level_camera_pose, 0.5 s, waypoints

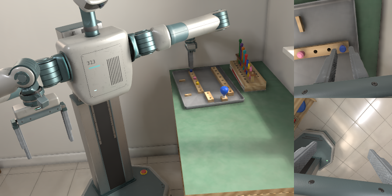R -382 545 751, 0 100 0, -85 0 -53, 128. L 209 772 1814, 0 100 0, -6 0 100, 29. Base. Camera 833, -6 48 88, 99 12 0
R405636438500600500415500447128 L552693704500600500494500600029 B500500500

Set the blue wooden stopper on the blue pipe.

L552700704
